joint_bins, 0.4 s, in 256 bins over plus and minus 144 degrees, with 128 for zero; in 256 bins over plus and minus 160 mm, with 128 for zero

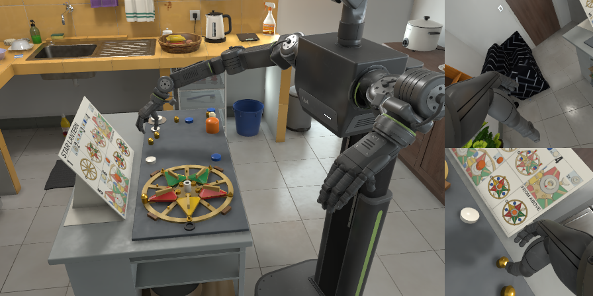R joints 42 66 -55 55 103 -38 -36, 533 -557 89, 0 1 -100, 99 12 0, 38, tips 13 13 104, 20 64 105, 5 64 105, -8 34 55, -18 33 50. L joints 56 119 -39 124 105 -61 16, 357 430 427, 0 0 -100, -100 0 0, 81, tips 13 10 103, 18 -89 104, 3 -90 105, -11 -90 102, -24 -88 86. Torso joints 853. Base. Camera 740 825 830, -31 -80 -52, -93 36 0

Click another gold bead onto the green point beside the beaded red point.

127 126 129 125 129 128 126 121 128 128 128 128 128 128 128 128 128 128 128 128 128 128 128 128 128 128 128 128 128 128 255 128 128 128 128 128 128 128 128 128 128 128 128 128 128 128 128 128 128 128
